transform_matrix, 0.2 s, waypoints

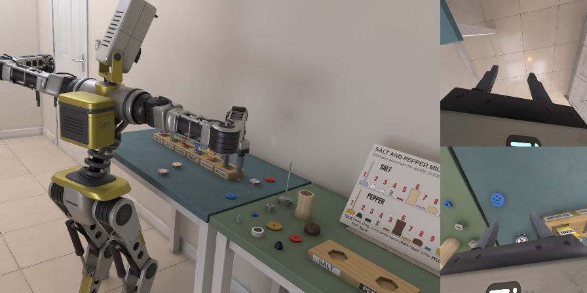R 266 -416 102, 0 1 -100, 33 94 1, 66. L 215 593 163, 0 0 -100, -74 67 0, 63. Base. Camera -984 -1035 644, 83 45 -32, 50 -86 10
right matrix: -0.942 0.335 0.004 0.266 0.335 0.942 0.005 -0.416 -0.002 0.006 -1.000 0.102; gripper: 0.066
left matrix: -0.674 -0.739 0.002 0.215 -0.739 0.674 0.002 0.593 -0.003 0.000 -1.000 0.163; gripper: 0.063
base: 0.000 0.000 0.000

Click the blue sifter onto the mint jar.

right matrix: -0.942 0.335 0.001 0.236 0.335 0.942 0.003 -0.436 0.000 0.003 -1.000 0.076
left matrix: -0.674 -0.739 0.002 0.215 -0.739 0.674 0.002 0.594 -0.003 0.000 -1.000 0.163
